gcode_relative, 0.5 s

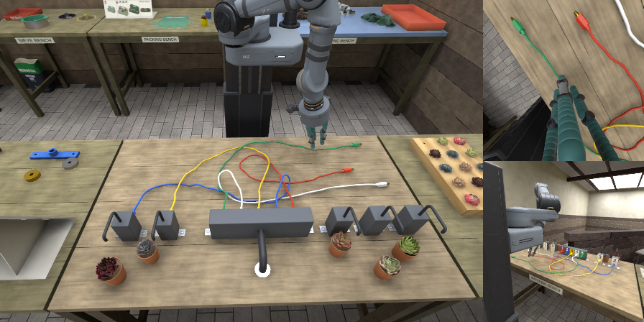R 362 250 70, -12 28 -95, 98 20 -7, 28. Base. Camera 1082 -66 719, -69 2 -72, 3 100 0

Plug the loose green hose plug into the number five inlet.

G91 G1 X-25.4 Y64.7 Z17.5 A-4.9 B17.1 C-43.0 S28.4
